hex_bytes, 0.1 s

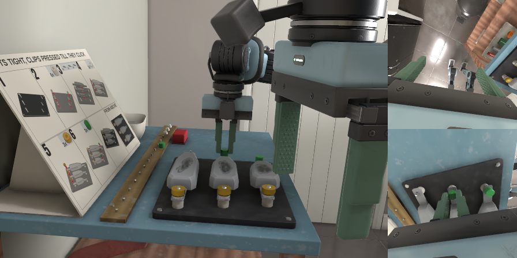R 79 244 767, 0 100 0, 100 0 -9, 17. L 106 121 277, 0 100 0, -16 0 99, 110. Base. Camera 303, 1 25 97, 100 -3 0

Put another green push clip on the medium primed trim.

7FF7FF822800800800FFF800800800800800800000800800800
